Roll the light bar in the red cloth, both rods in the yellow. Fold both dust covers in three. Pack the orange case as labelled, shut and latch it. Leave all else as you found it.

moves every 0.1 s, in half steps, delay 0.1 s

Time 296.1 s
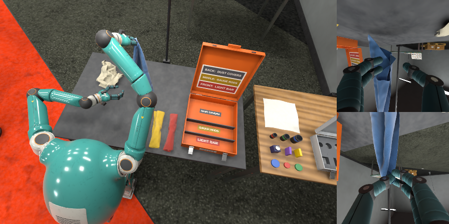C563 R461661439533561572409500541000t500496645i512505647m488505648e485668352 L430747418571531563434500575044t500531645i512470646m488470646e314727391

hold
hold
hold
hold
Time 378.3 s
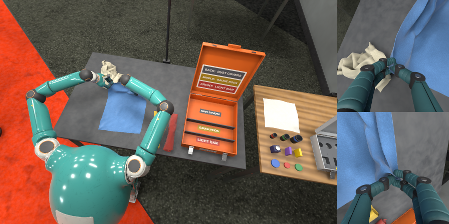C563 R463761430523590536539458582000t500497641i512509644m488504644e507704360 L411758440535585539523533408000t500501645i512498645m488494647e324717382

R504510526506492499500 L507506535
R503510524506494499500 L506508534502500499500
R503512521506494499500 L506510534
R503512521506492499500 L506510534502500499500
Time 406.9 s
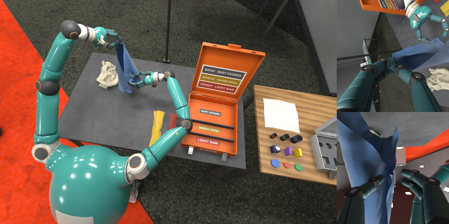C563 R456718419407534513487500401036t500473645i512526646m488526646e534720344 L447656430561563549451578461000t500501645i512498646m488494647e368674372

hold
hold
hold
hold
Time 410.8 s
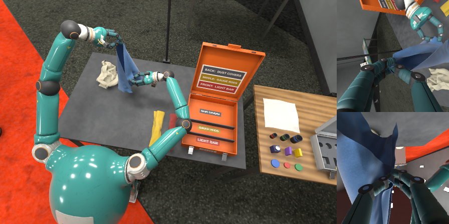C563 R455718420407534513487500401000t500492647i512504649m488504647e533721345 L447656430561563549451578461000t500501645i512498646m488494647e368674372

Rt500532479i500474484m500478486
hold
hold
Rt500527482m500479489
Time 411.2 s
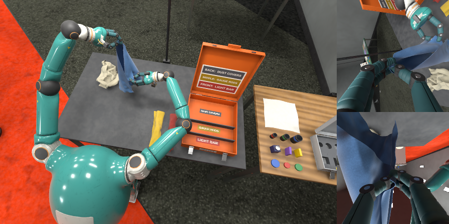C563 R455718419407534513487501401000t500498645i512501646m488504646e533722345 L447656429561563549451578461000t500501645i512498646m488494647e368674372

Ri500477487m500478488
hold
hold
hold
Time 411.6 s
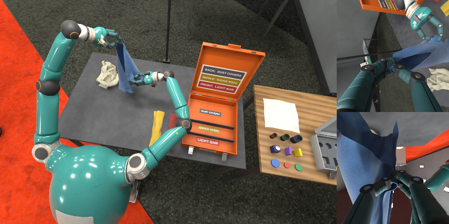C563 R455718420407534513487500401000t500498645i512501646m488504646e533722345 L447656430561563549451578461000t500501645i512498646m488494647e368674372

hold
hold
hold
hold
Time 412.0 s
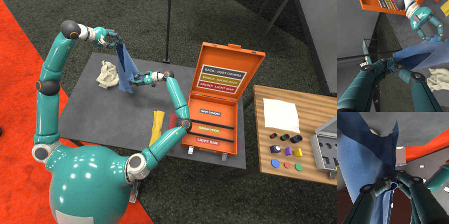C563 R455718420407534513487500401000t500498645i512501646m488504646e533721345 L447656430561563549451578461000t500501645i512498646m488494647e368674372

hold
hold
hold
hold
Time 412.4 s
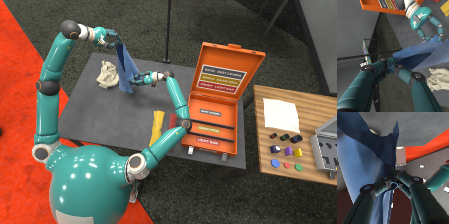C563 R455718420407534513487500401000t500498645i512501646m488504646e533721345 L447656430561563549451578461000t500501645i512498646m488494647e368674372

hold
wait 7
R510490501499506494500e502494496 L494500506497490499500
R519480505496512489500e502488496 L488502514493482497500
R524476504496514486500 L487502517491478494500
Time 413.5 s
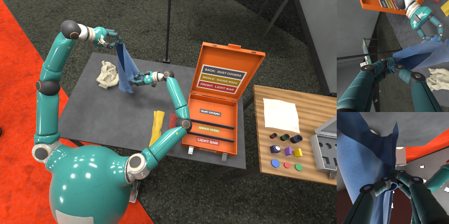C563 R456717420408536514485500401000t500498644i512500646m488504647e533721345 L446656430560563550452578459000t500501645i512498646m488494647e368673372

R522478505496514486500m500478487 L487502517491478494500
R522476505496514486500 L485500518491476494500
R522476505496514486500 L485502518491476494500
R522476505496514486500 L487502517491478494500
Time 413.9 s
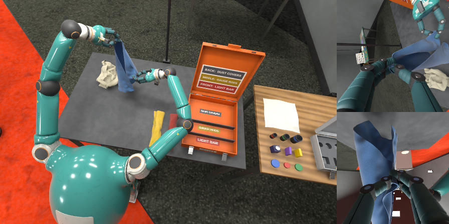C563 R462712421414546523474499404000t500499644i512500646m488504647e534714343 L443657435553564556465577446000t500501645i512498646m488495647e369673371

R522474505498514485500 L487502517492478495500
R521472508503514482500 L486504515495482496500
R521472511507512481500 L487504513496486498500
R520470514511512479500 L483504515496488498500
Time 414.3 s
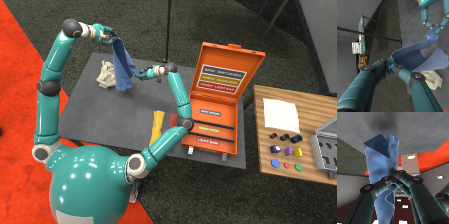C563 R466707423422555530465502406000t500499644i512500646m488504647e533709342 L440657438548564560475575439000t500501645i512498646m488495647e370672370

R520468514511512479500 L485502514498488497500
R522468513511512479500 L485504514498488497500
R520468514511512479500 L485504514496488498500
R520470514510514478500e490464495 L486504515496488498500
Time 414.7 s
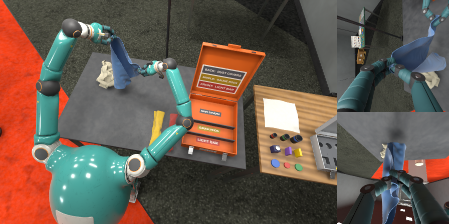C563 R471701426433562541459515410000t500500644i512500647m488504647e532703341 L437658441544565563483574436000t500501645i512498646m488495647e369672370

R520470514510514478500e488464496 L487504513499488498500
R520468514513512478500e488468496 L485504514499488498500
R519470516513512478500 L485506514498488497500
R518468515511512479500 L487504513498488497500
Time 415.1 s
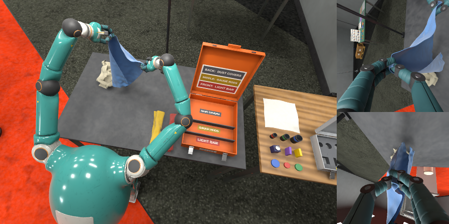C563 R476694429448568552454529416000t500500644i512500647m488504646e529696341 L433659444539565565489573433000t500501645i512498646m488495647e369672371

R517470516511512479500 L488508514496488498500
R513470518510510478500 L489512513497490499500
R511470519511508475500 L489516513500492500500
R507470519511506475500 L488522512500494500500
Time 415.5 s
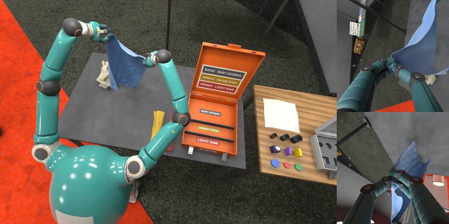C563 R480687433464570561453543423000t500500644i512500646m488503646e525691341 L431661447535566567496572431000t500501645i512497646m488495647e369673371

R506470517511504475500 L488524512500494500500
R507470519511504475500 L493522511501492502500
R507472519511506475500 L493522511501492502500
R505472520511506475500 L493524511500494500500
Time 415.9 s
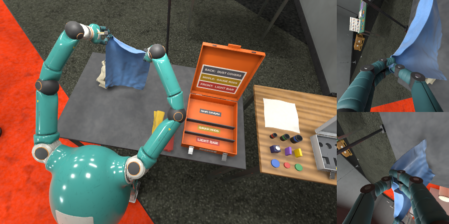C563 R482681437479570568460557428000t500500644i512500646m488503645e519685343 L429665450531565569499573431000t500501645i512497646m488495647e365675373

R505470520511504475500 L491524512500494500500
R505470520511504475500m500480489 L491522512500494500500
R506472517509506476500 L492520510498494501500
R504484511507504484500 L494514506498496501500
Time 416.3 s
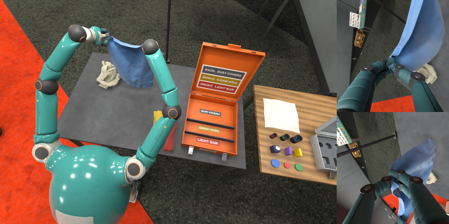C563 R484674442496567574471570435000t500500644i512500646m488502645e511680345 L427671453528565570503573431000t500501645i512497646m488495647e362678376

R502494503
hold
hold
R500500500
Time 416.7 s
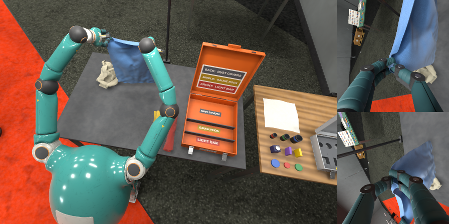C563 R484672443500565576473573437000t500500644i512500646m488502645e511680345 L426672453527566570503572431000t500501645i512497646m488495647e362679376

hold
hold
hold
hold
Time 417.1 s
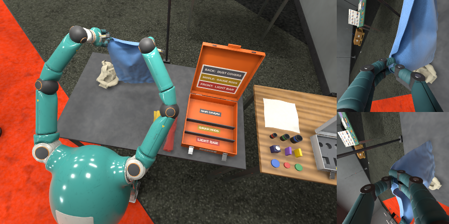C563 R484672443500565576473573437000t500500644i512500646m488502645e511680345 L426672453527566570503572431000t500501645i512497646m488495647e362679376

hold
hold
hold
hold
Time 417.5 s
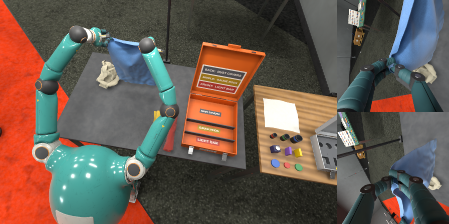C563 R484672443500565576473573437000t500500644i512500646m488502645e511680345 L426672453527566570503572431000t500501645i512497646m488495647e362679376

hold
hold
hold
hold
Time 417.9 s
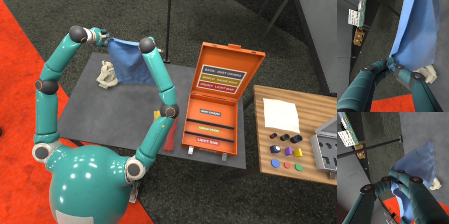C563 R484672443500565576473573437000t500500644i512500646m488502645e511680345 L426672453527566570503572431000t500501645i512497646m488495647e362679376

hold
hold
hold
hold
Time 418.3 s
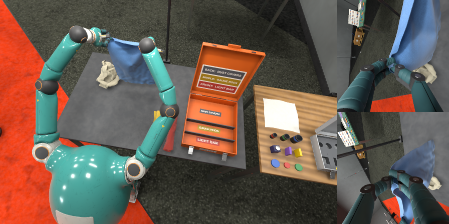C563 R484672443500565576473573437000t500500644i512500646m488502645e511680345 L426672453527566570503572431000t500501645i512497646m488495647e362679376

hold
hold
hold
hold
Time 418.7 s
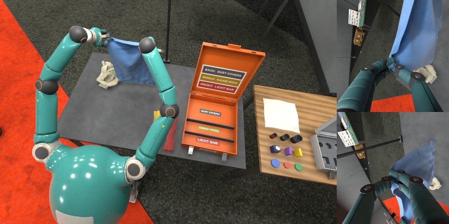C563 R484672443500565576473573437000t500500644i512500646m488502645e511680345 L426672453527566570503572431000t500501645i512497646m488495647e362679376

hold
hold
hold
hold
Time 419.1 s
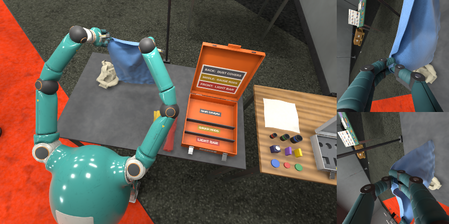C563 R484672443500565576473573437000t500500644i512500646m488502645e511680345 L426672453527566570503572431000t500501645i512497646m488495647e362679376

hold
hold
hold
hold
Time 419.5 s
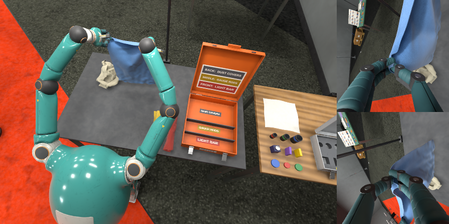C563 R484672443500565576473573437000t500500644i512500646m488502645e511680345 L426672453527566570503572431000t500501645i512497646m488495647e362679376

hold
hold
R498522489496500498500 L500520488498500504500
R497542476492498498500e529510487 L497540476494500506500
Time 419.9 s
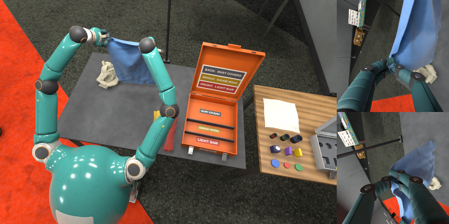C563 R484672443500566576473573437000t500500644i512500646m488502645e512680345 L426672453527566570503572431000t500501645i512497646m488495647e361679376

R497552469489498497500e535512484 L495550468493500504500
R495548465489498497500e532512483 L495548465491500505500
R492548460489496497500 L493546462490502503500
R493546457488496500500 L493546457488502503500
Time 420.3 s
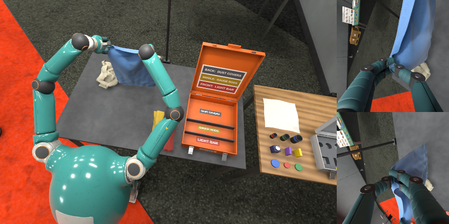C563 R483682437500570571475569432000t500500644i512500646m488502645e517682342 L425682447524570567500569428000t500501645i512497646m488495647e355682378

R492544456488498503500 L491544454488502503500
R493542453488498503500 L493542453488502503500
R493542453487498501500 L493542453488502503500
R493542453487498501500 L493542453488502503500
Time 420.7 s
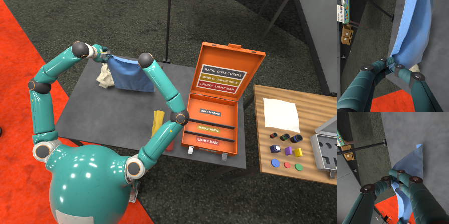C563 R481693426497576564476562425000t500500644i512500647m488503646e525686338 L423693436524576560498562422000t500501645i512497646m488495647e347686379

R492542451488498503500 L491542454487502501500
R492544451488498503500 L492544451487502501500e473506498
R493546453487498501500 L492546451488502503500e473508498
R492548451487498501500 L492546451488502503500
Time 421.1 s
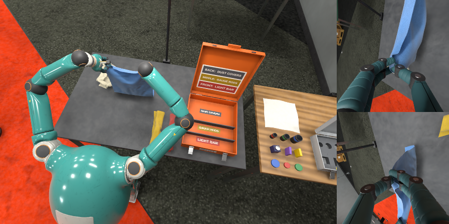C563 R479703415495582558476555420000t500500644i512500647m488503646e531689334 L421703425524581553496555417000t500501645i512497646m488495647e341688379

R492550451487498501500e522508478 L493548453485502502500
R492550451486498504500 L493550453485502502500
R492548451486496504500 L493550450488504503500
R492550451487496501500 L491550450488504503500
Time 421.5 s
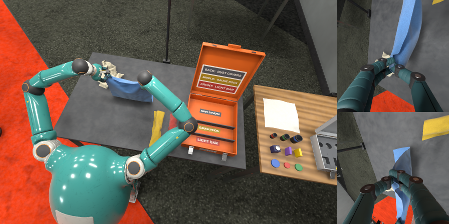C563 R478712406494586551476548416000t500500644i512500647m488503646e534690331 L420712416523586546494548413000t500501645i512497646m488495647e337690380

R492550451487498501500 L492550451485502502500
R492550451485498502500 L492550451485502502500
R492550451485498502500 L492550451488502503500
R492550451486498504500 L492550451488502503500
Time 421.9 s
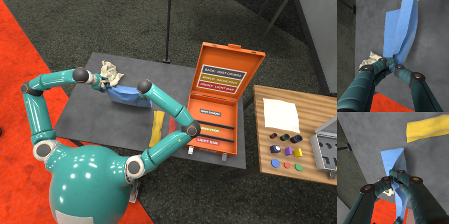C563 R476724394491591541477538410000t500500644i512500647m488503646e539694327 L418724404522591536491539408000t500501645i512497646m488495647e333695380

R492550451488498503500 L493550450485502502500
R492550451485498502500e513508483 L492550451485502502500
R492550451485496502500e511506484 L492550451485502502500e490512499
R492550451485496502500 L492550451485504502500e490510499
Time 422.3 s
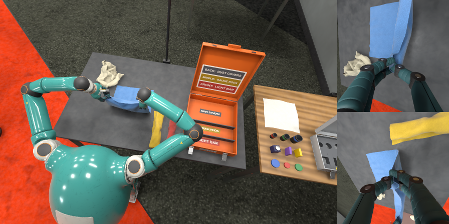C563 R474734384489594533478530407000t500500644i512500647m488503646e541696324 L416734394521594528489531405000t500501645i512497646m488495647e331698380

R492550451485498502500 L494550452485504502500
R493550453485498502500 L493552453485502502500
R493550453485498502500 L492552451486502504500
R490550452486498504500 L492550451486502504500
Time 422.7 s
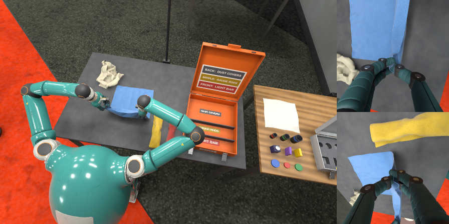C563 R472746372487597521480519404000t500500644i512500647m488503646e544699321 L414746382520597516487519403000t500501645i512497646m488495647e328702381

R492550451486498504500 L492550451485502502500
R492548451485496502500 L492548451485504502500
R492546451479496503500 L492546451479504503500
R492544451473496505500 L492544451473504505500
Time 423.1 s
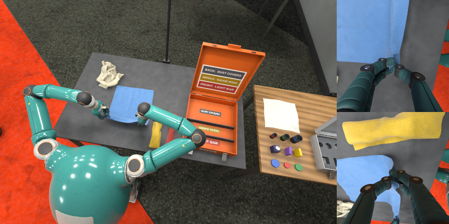C563 R470756363485598512481509402000t500500644i512500647m488503646e545701319 L412755373519598507485510402000t500501644i512497646m488495647e328706382

R492542451471494506500 L492542451470506504500e498522504
R491538454473494505500 L493538453473506505500e501526506
R494522471481496504500e499504505 L494524471483504503500e500518504
hold
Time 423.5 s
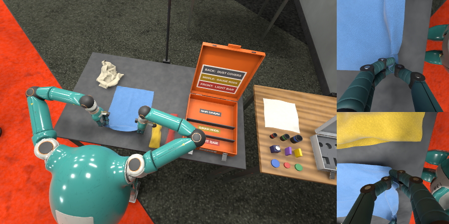C563 R468765351481598490485488402000t500500644i512500647m488503646e545705321 L410765361514598485481488403000t500500644i512497646m488495647e328713383

R500500500 L500500500497500499500
hold
hold
hold
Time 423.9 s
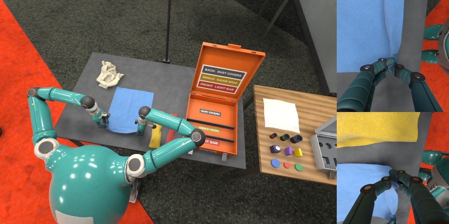C563 R468766350480597489485486402000t500500644i512500647m488503646e545705321 L410766360515597483481486403000t500500644i512497646m488495647e328713383

R505498516491498501500 L500500516494502501500
R507498531485498502500 L502498534486502504500
R508498540480498502500 L504498542481502504500t500474482
R508498540482496501500 L504500542483504503500
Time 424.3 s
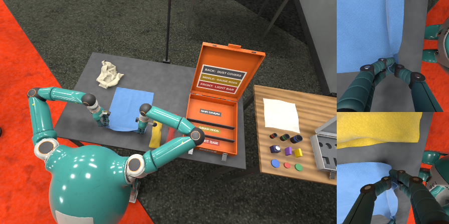C563 R469765353480597484486481403000t500500644i512500647m488503646e544705323 L410765364513597478480481404000t500500644i512497646m488495647e328714384

R509498541485496502500 L504500542486504504500
R508498544489498502500 L505500544489502502500
R508498544492498502500 L506498545491500501500
R506498545492498502500e483500526 L507498547491502501500
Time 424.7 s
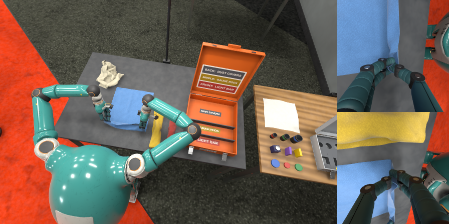C563 R471765364479594472489469406000t500500644i512500647m488503646e540708332 L412765374511594467478469407000t500500644i512497646m488495647e331718385

R507498547491498501500 L509500546492502502500e524504509
R508500549491500501500 L507502547492502502500e523498507
R509502546 L507502547e523504507
R509504546 L507504547e523506507
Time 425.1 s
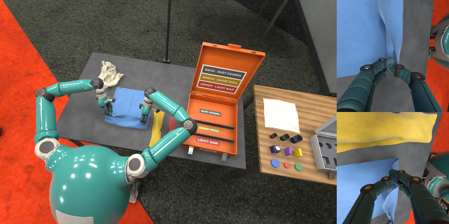C563 R472765372478592466490463407000t500500644i512500647m488503646e537709338 L413765383509592461478464409000t500500644i512496646m488495647e335718387

R507508547 L509508546e523508507
R507508547 L508508549e522502505
R507508547 L507510547
R506510545 L508510544
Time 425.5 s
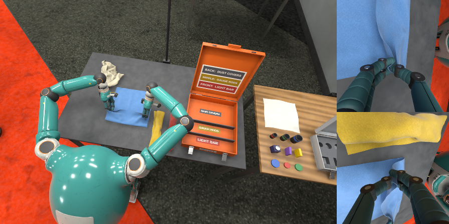C563 R474766382478591466490463408000t500500644i512500647m488503646e533710343 L415766393509591461477463410000t500500644i512496646m488495647e340720388

R508516540 L508516540
R507518535503500501500 L506518536503498501500
R506520534 L505520532504498500500
R504520533504500500500 L505520532
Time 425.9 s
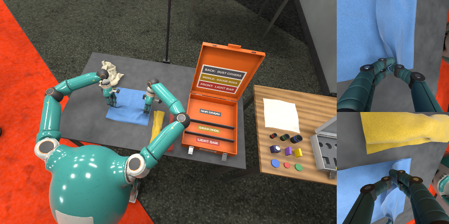C563 R476769391478592466490463407000t500500644i512500647m488503646e529713348 L416769402509592461478464409000t500500644i512496646m488495647e345721389

R505520532 L505522532504500500500
R506520529 L504520530
R504512519502500499500 L504512519
R500504507 L501504506
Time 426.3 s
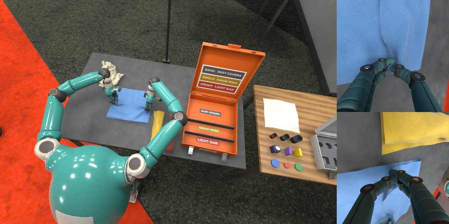C563 R477774398478592468490465407000t500500644i512500647m488503646e526716351 L418774408509593464478466408000t500500644i512496646m488495647e348724390

hold
hold
hold
hold
Rt500524484i500479487 Lm500523487
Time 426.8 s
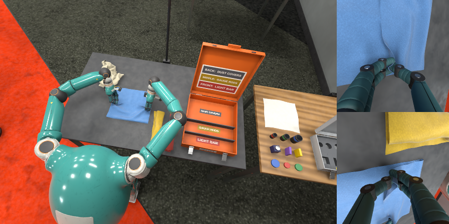C563 R477774399479593469490466406000t500500644i512500647m488503646e525716351 L418774409509593464478466408000t500500644i512496646m488495647e349724390

Rt500514490i500488492m500488493 Lt500485489i500513492m500514491
Rt500494498i500507498m500505499 Lt500505498i500496498m500498497
Rt500482501i500514500m500516501 Lt500518501i500484500m500486500
Rt500478503i500521501m500519502 Lt500522502i500482501m500484501
Rt500474504i500524502m500523503 Lt500523502i500482501m500484501
Rt500472506m500527505 Lt500510501i500492500m500493500
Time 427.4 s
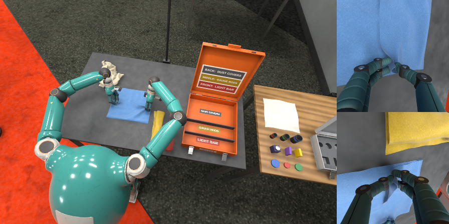C563 R477774399479593469490466407000t500497640i512511646m488503642e525716351 L418774409509593464478466408012t500514645i512485646m488485646e349724390

Rt500474505i500505500m500525504 Lt500502500i500498500m500498500
Rt500497501i500499500m500504501 Li500502500m500501500
Rt500506500i500497500m500496500 Lt500498500
Rt500508500m500493500
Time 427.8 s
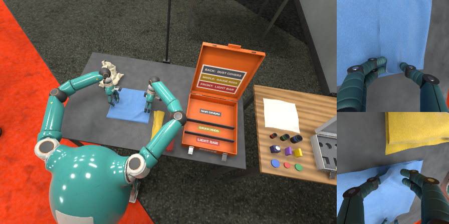C563 R477774399479593469490466407039t500470646i512523646m488528647e525716351 L418774409509593464478466408028t500523645i512478646m488478646e349724390

hold
hold
hold
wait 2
R499500510500502496500 L502500511500500504500
